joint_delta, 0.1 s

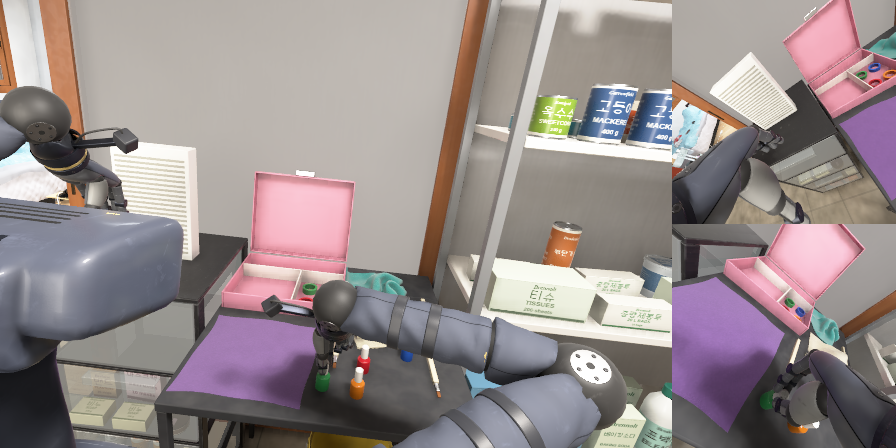R joints 136 68 -117 137 77 -80 77, 426 -250 57, 0 0 -100, 99 -14 0, 6, tips 15 36 124, 23 55 125, 7 60 126, -10 40 59, -21 39 53. L joints 134 38 -86 97 97 -97 59, 482 147 287, 0 0 -100, -100 0 0, 96, tips 15 12 123, 21 -106 124, 4 -106 125, -13 -107 122, -28 -104 102. Torso joints 453. Base. Camera -154 -187 545, 94 -10 -33, -7 -99 9

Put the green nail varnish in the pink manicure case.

R532489517477548483478494t500509497i499497499m500493497r500501499l500501499 L501500500499501499499500 T499
